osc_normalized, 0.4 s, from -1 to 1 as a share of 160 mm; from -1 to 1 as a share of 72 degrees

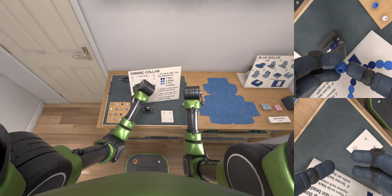R 480 -274 1028, -1 0 -100, -74 67 0, 20, tips 0 -19 129, 12 18 131, -12 18 131. L 528 55 1001, 0 0 -100, 75 67 0, 5, tips 0 12 128, 12 -10 130, -12 -10 130. Base. Camera 100 0 1769, 50 1 -87, 1 -100 0

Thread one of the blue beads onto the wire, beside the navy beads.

[0.000, 0.000, 0.000, 0.000, 0.000, 0.000, 0.68, 0.000, 0.000, 0.000, 0.000, 0.000, 0.000, 0.000, 0.000, 0.000, 0.017, 0.040, -0.075, 0.000, 0.000, 0.000, 1.00, 0.000, 0.000, 0.000, 0.000, 0.000, 0.000, 0.000, 0.000, 0.000, 0.000, 0.000, 0.000]
